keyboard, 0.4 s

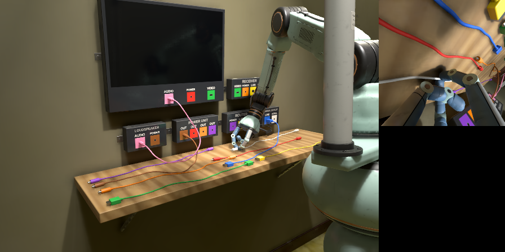R 205 360 1162, -47 82 -33, -67 -58 -46, 13, tips 0 28 102, 8 -1 141, -9 0 141. Base. Camera 1171, 0 22 98, 100 1 0

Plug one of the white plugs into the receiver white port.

> d9 r31 w2 e5 z4
